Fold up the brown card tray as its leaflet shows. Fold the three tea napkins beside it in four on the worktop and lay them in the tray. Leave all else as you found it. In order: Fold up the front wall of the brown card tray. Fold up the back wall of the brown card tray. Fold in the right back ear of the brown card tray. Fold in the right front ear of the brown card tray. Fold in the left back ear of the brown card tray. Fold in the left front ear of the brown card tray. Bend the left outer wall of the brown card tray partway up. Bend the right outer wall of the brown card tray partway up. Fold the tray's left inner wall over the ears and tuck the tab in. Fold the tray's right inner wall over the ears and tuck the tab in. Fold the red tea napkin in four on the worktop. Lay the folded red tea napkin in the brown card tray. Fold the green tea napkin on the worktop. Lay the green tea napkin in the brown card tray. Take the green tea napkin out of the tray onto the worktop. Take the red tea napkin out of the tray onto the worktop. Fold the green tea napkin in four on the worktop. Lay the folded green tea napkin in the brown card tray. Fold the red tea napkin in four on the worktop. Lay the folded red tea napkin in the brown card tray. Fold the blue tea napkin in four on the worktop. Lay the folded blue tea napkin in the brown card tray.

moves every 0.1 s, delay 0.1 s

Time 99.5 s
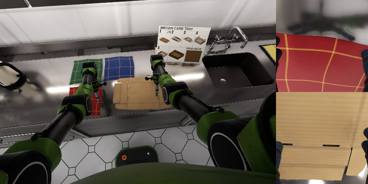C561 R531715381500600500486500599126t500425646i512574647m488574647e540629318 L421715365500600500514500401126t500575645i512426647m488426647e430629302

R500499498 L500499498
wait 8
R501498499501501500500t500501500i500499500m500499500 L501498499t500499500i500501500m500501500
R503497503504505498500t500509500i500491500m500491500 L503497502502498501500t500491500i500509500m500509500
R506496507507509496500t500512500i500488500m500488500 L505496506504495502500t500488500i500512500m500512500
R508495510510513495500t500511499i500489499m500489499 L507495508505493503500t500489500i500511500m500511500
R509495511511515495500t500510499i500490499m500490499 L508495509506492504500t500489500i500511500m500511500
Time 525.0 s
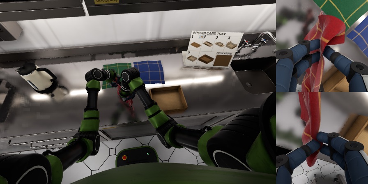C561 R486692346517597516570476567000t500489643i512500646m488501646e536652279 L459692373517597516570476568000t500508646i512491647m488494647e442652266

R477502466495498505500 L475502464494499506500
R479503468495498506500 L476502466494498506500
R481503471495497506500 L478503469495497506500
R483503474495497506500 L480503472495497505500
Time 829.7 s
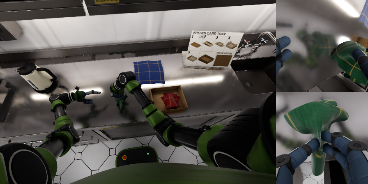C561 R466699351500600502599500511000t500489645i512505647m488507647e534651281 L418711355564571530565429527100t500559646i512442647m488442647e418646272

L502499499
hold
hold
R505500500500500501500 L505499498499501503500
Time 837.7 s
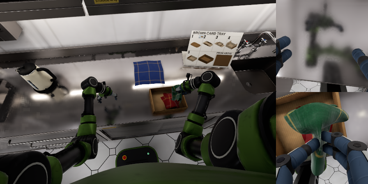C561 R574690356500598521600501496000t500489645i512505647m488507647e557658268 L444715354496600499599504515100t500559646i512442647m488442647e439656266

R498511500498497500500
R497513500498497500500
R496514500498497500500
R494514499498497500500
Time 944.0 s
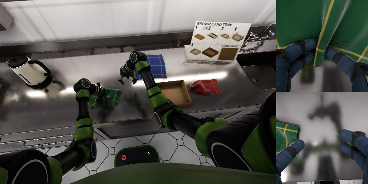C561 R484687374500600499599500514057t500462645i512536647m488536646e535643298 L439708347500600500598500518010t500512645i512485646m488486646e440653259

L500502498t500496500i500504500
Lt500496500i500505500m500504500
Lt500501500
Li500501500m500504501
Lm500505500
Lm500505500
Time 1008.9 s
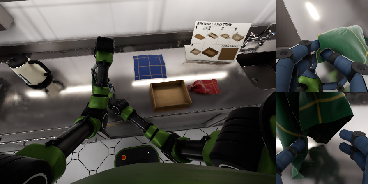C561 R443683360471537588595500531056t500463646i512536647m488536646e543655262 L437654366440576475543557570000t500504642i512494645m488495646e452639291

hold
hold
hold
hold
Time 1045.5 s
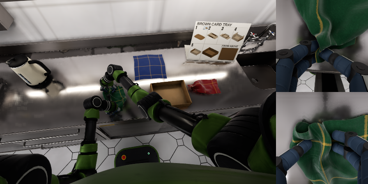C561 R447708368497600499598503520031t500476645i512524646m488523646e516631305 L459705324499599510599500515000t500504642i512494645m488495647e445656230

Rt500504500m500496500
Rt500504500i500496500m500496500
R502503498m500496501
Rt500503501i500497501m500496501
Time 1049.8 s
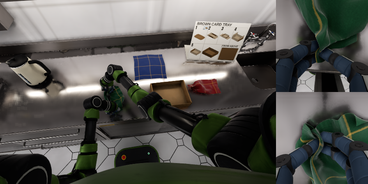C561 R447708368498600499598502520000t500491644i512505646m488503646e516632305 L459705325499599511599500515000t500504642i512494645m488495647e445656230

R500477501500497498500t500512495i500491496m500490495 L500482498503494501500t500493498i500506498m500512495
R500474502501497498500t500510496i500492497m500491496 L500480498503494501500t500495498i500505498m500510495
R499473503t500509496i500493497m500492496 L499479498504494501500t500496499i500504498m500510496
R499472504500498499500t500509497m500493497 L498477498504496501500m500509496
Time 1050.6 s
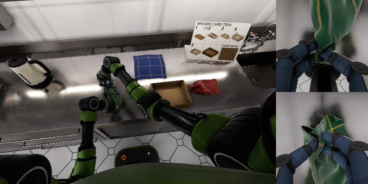C561 R446693370500600500597500524000t500490644i512506646m488504646e515630305 L458692324495598518597500524000t500504642i512492646m488494647e445655225

R494470506499504502500i500494498 L488470501506504504500t500498500i500503499
R493470507499505503500m500494498 L485471502506506504500
R493472507499506503500 L484472503506506505500
R493473508500507503500t500506498 L483474503505507505500
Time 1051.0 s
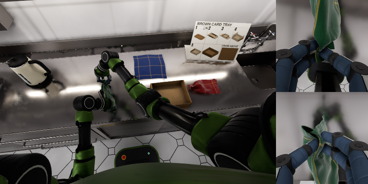C561 R444684373498600499598502520000t500490644i512506646m488504647e514629307 L453683325493596525598502520000t500504643i512492646m488494648e445655225

R493475507500507503500m500494497 L483475503505507505500
R493478507500507504500 L482478503504507504500
R493480506500506504500 L482480503504507504500
R493483506500506504500 L482483503503506504500
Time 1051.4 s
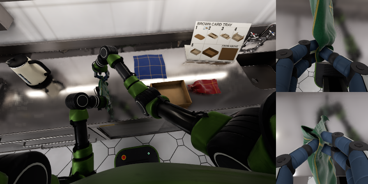C561 R442676375494600499599506513000t500490645i512506646m488504647e514627308 L448675326490595531599506512000t500504643i512492646m488493648e446655227

R494484506500506504500 L483485504503506505500
R494486506499506504500 L484487504503506505500
R495488505500506504500 L485488504502506504500
R496490505500506504500 L486489503502506504500
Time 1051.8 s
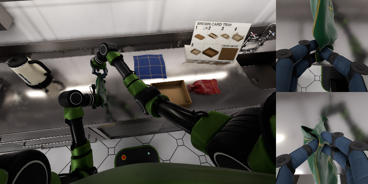C561 R439671377490600499599510506000t500490645i512506646m488504647e513626309 L442671328488593535599511506000t500504643i512492646m488493648e446656231

R496491504500505504500 L487491503502505503500
L491494502501504503500
L495496501
Ri500495498
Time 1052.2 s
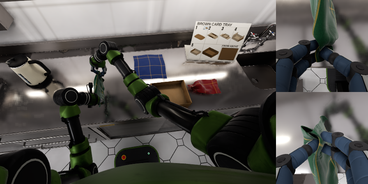C561 R438669379486599499599514501000t500490645i512506646m488504647e513626309 L438668329487592537599514501000t500504643i512492646m488493648e446656234

hold
hold
hold
hold
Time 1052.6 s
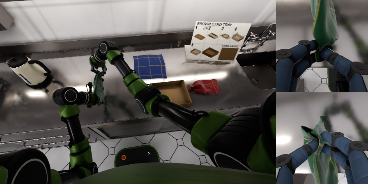C561 R437669379486599500599514501000t500490645i512506646m488504647e513626309 L438668329487592537599514500000t500504643i512492646m488493648e446656234

hold
L502500499
hold
hold
hold
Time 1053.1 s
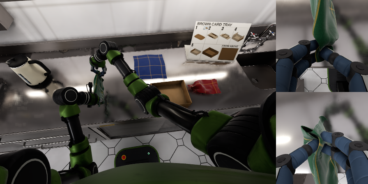C561 R437669379486599500599514501000t500490645i512506646m488504647e513626309 L438668329487592537599514500000t500504643i512492646m488493648e446656234

hold
Rt500499500
Rt500496501
hold
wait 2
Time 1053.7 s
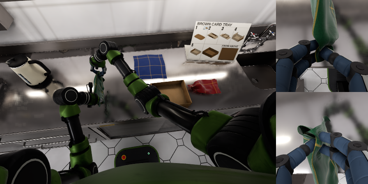C561 R437669379486599500599514501000t500486646i512503645m488501645e513626309 L438668329487592537599514500000t500504643i512492646m488493648e446656234

hold
hold
hold
hold
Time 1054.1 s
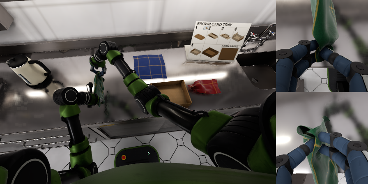C561 R437669379486599500599514501000t500485646i512503645m488500645e513626309 L438668329487592537599514500000t500504643i512492646m488493648e446656234

hold
hold
hold
hold
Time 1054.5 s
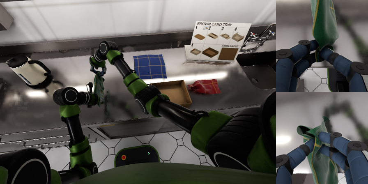C561 R437669379486599500599514501000t500485646i512503645m488500645e513626309 L438668329487592537599514500000t500504643i512492646m488493648e446656234

hold
hold
hold
Rt500499500
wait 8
Ri500503500m500503500
hold
hold
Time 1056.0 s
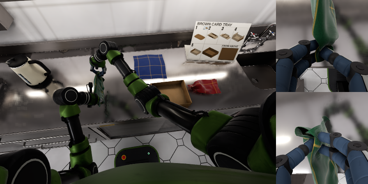C561 R437669379486599500599514501001t500484646i512503645m488501644e513626309 L438668329487592537599514500000t500504643i512492646m488493648e446656234

Rm500503500
Rm500502499
Rm500501499
Rm500499499
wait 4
Ri500501501m500503502
hold
hold
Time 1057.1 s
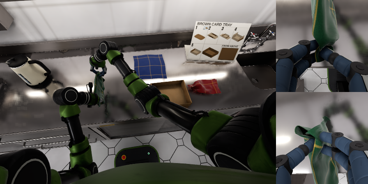C561 R437669379486599500599514501004t500484646i512505645m488504644e513626309 L438668329487592537599514500000t500504643i512492646m488493648e446656234

hold
hold
hold
hold
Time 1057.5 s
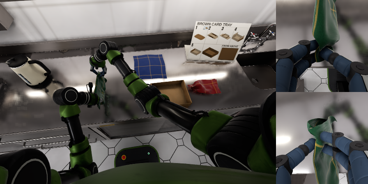C561 R437669379486599500599514501005t500484646i512506646m488506645e513626309 L438668329487592537599514500000t500504643i512492646m488493648e446656234

hold
hold
hold
hold
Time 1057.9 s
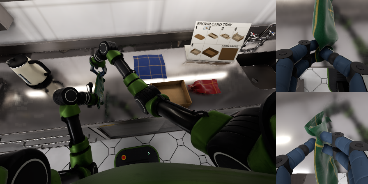C561 R437669379486599500599514501005t500484646i512506646m488506645e513626309 L438668329487592537599514500000t500504643i512492646m488493648e446656234

hold
hold
hold
hold
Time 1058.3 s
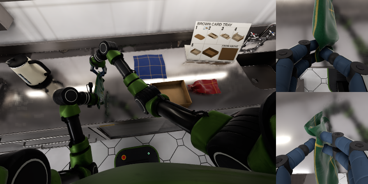C561 R437669379486599500599514501005t500484646i512506646m488506645e513626309 L438668329487592537599514500000t500504643i512492646m488493648e446656234

hold
hold
hold
hold
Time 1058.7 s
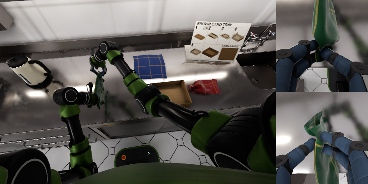C561 R437669379486599500599514501005t500484646i512506646m488506645e513626309 L438668329487592537599514500000t500504643i512492646m488493648e446656234

hold
hold
hold
hold
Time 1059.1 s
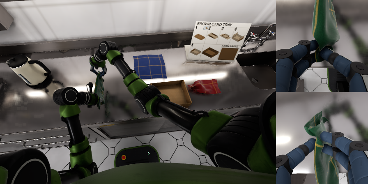C561 R437669379486599500599514501005t500484646i512506646m488506645e513626309 L438668329487592537599514500000t500504643i512492646m488493648e446656234

hold
hold
hold
hold
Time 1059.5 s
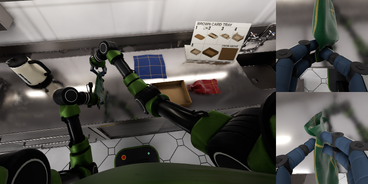C561 R437669379486599500599514501005t500484646i512506646m488506645e513626309 L438668329487592537599514500000t500504643i512492646m488493648e446656234

Rt500506499i500496498m500495498
Rt500508498
Rt500508497i500496498m500496498
Rt500508497i500497498m500497498
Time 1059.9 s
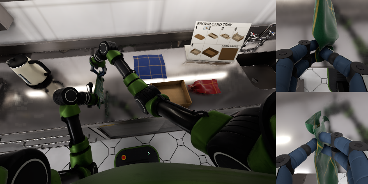C561 R437669379486599500599514501000t500488645i512504645m488504645e513626309 L438668329487592537599514500000t500504643i512492646m488493648e446656234

hold
hold
Rt500507498m500496498
Ri500496498
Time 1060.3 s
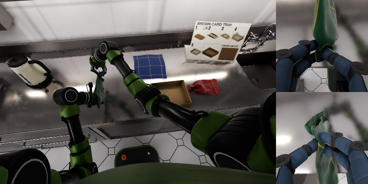C561 R437669379486599500599514501000t500490645i512504644m488504644e513626309 L438668329487592537599514500000t500504643i512492646m488493648e446656234

hold
Rt500507497
Rt500508497
hold
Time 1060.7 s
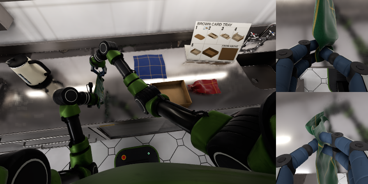C561 R437669379486599500599514501000t500491645i512504644m488505645e513626309 L438668329487592537599514500000t500504643i512492646m488493648e446656234

hold
hold
hold
hold
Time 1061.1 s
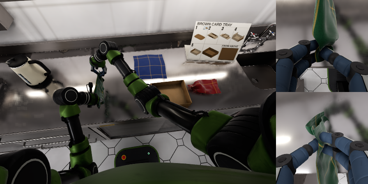C561 R437669379486599500599514501000t500491645i512505644m488505645e513626309 L438668329487592537599514500000t500504643i512492646m488493648e446656234

hold
R494499500500501502500 L492499500502501502500
R486499501500503504500 L482500500503502504500
R479500502500503506500 L474501501503503506500
R477500502500504507500 L472502501503504507500
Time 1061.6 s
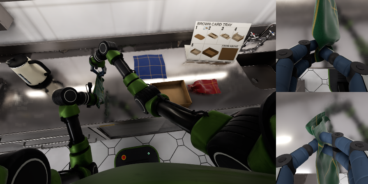C561 R436669379485599500599515500000t500491645i512505644m488505645e513625310 L436668329486591538599516500000t500504643i512492646m488493648e446656234

R477501502501503508500 L471502501503504507500
R478501502501504508500 L472502501503504508500
R479502502501504508500 L473503501503504508500
R480503502501504508500 L474503500503504508500
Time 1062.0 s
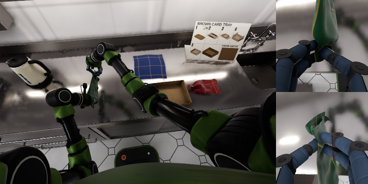C561 R428670380477597501597523497000t500491645i512505644m488505645e511624310 L427669330481589542597523496000t500504643i512492646m488493648e446656235

R481503502501503509500 L475504500502504508500
R482504502501503509500 L476504500502503508500
R484504501501503509500 L478505500502503509500
R485505501501503509500 L479506500502503509500m500509496
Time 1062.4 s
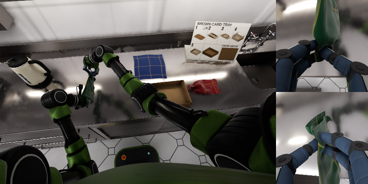C561 R422671381469595502595531493000t500491645i512505644m488505645e509622310 L418670330476586545595531493000t500504643i512492646m488493648e446656236

R487505501501503509500 L482507500502503509500
R490506501501503509500 L485507500501503509500
R493507500501502509500 L490508500501502509500
R497508499501502509500 L494509499501501509500
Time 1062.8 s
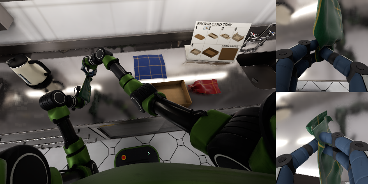C561 R417673382460592504591540490000t500491645i512505644m488505645e509622310 L411672331469582548591540490000t500504643i512492646m488493648e446656235

R502509499501501509500 L500510499500500509500
R507510499501501509500 L506511498499499509500
R514513498501500509500 L513513498497497509500
R519515497501500508500 L519514497495496509500
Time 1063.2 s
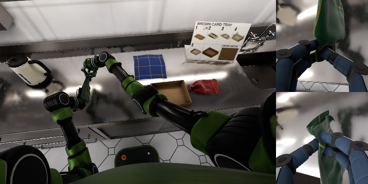C561 R416676382452588506587548490000t500491645i512505644m488505645e511625309 L410676331462579548587548490000t500504643i512492646m488493648e447656232

R523517497501500508500 L523516497493495509500
R525517496501500508500 L526516497492494509500
R525517496501500508500 L526517497492494508500
R525517496501500508500 L525516497493495508500i500504498
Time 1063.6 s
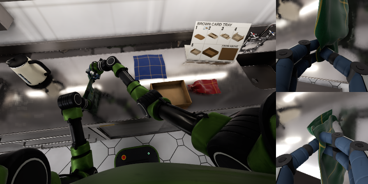C561 R421681381445583507583556490000t500491645i512505644m488505645e517631306 L416681330452578541583556491000t500504643i512492646m488493648e447656230

R524515496501500508500 L524516497494495508500
R524515497501500507500 L523515497495495508500
R523515496501500507500 L523515497495495508500
R523514497501500507500 L523514498496496508500
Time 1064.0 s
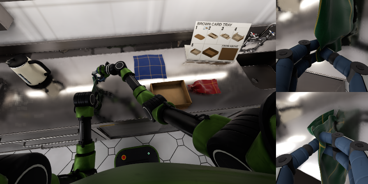C561 R429686380438578507578562491000t500491645i512505644m488505645e523636303 L423686329443576532578562491000t500504643i512492646m488493648e445656230

R522514497501500507500 L523514498496496507500
R522513497501500507500 L522513498496496507500
R521513497501500506500 L521512497497496506500
R521512496501500506500 L521512497497496506500
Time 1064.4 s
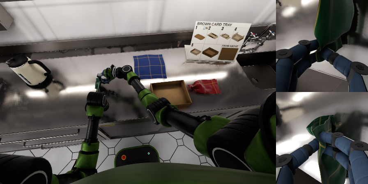C561 R435690380433573508573568491000t500491645i512505644m488505645e527639301 L429690329436572526573568492000t500504643i512492646m488493648e444656232

R520512496500500505500 L520512497497497505500
R519511497500500505500 L519511497498497505500
R518510497500500505500 L518510497498497505500
R518509497501500504500 L518509497498497504500
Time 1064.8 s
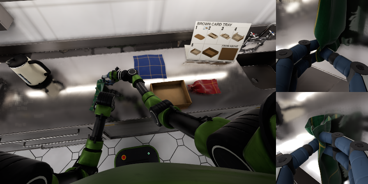C561 R441694379428569509569572492000t500491645i512505644m488505645e530641299 L435694328430569521569572492000t500504643i512492646m488493648e444656234

R517508497501500504500 L517508498498497504500
R516508497501500503500 L516508497498498504500
R515507497500500503500 L516508498499498503500
R515507497500500503500 L515507498499498503500
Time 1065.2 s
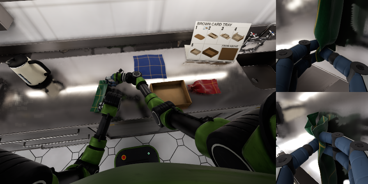C561 R446697378426566509566575492000t500491645i512505644m488505645e533642298 L440697328427566517566575493000t500504643i512492646m488493648e444656237

R514506497500500503500 L514507498499498503500
R514506497500500503500 L513506498499498503500
R513506498500500503500 L513506497
R512506498 L512505498499499502500
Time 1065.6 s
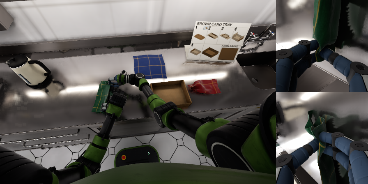C561 R450699378423564509563577492000t500491645i512505644m488505645e535643298 L445699327424563515563577493000t500504643i512492646m488493648e445656240

R509504498501500502500 L509504498
hold
hold
hold
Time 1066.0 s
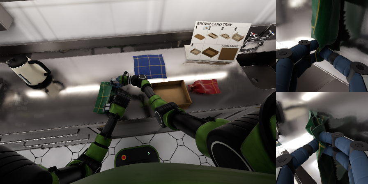C561 R454701377422562510561579492000t500491645i512505644m488505645e536643298 L448701327423562513561579493000t500504643i512492646m488493648e446656241

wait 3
L500500499
hold
hold
R500494499499500498500 L499495499501501499500
R500489499499500496500 L499490499502502497500
R500485499499500495500 L500486498502503495500
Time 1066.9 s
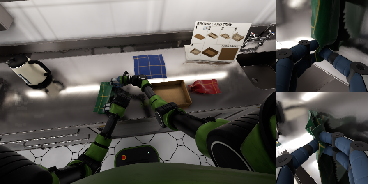C561 R454701377422562509562578492000t500491645i512505644m488505645e536643298 L448701327423562514562578493000t500504643i512492646m488493648e446656241

R500483499499500494500 L500484498503504493500
R501483498499500493500 L500483499503504493500
R501482499499500492500 L500482499503504492500
R502481499499500491500 L501482499503504491500
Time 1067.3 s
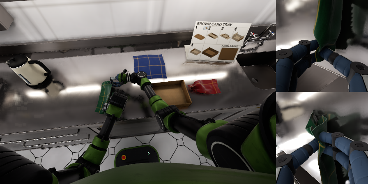C561 R454696377427567509567574492000t500491645i512505644m488505645e537645295 L448696327428567519567574492000t500504643i512492646m488493648e445656238

R503480500499500491500 L502481499503505490500
R503479499499500490500 L502480499503505489500
R504478500499501489500 L502479499504506488500
R504477500498501487500 L502478499504506487500
